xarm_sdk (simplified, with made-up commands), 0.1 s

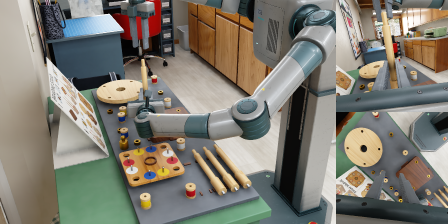R 608 -152 304, 0 0 -100, -63 78 0, 40. L 631 -38 153, -25 -97 0, -97 25 0, 19. Base. Camera 917 1204 749, -25 -84 -48, -95 31 -5
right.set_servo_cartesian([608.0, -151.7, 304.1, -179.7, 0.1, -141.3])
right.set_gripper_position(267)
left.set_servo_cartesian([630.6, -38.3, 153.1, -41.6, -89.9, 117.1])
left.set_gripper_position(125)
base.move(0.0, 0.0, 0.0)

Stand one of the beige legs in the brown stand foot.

right.set_servo_cartesian([608.1, -151.8, 304.1, -179.7, 0.1, -141.3])
left.set_servo_cartesian([631.1, -38.9, 146.1, -121.7, -89.6, 197.2])
left.set_gripper_position(0)
base.move(0.0, 0.1, 0.0)
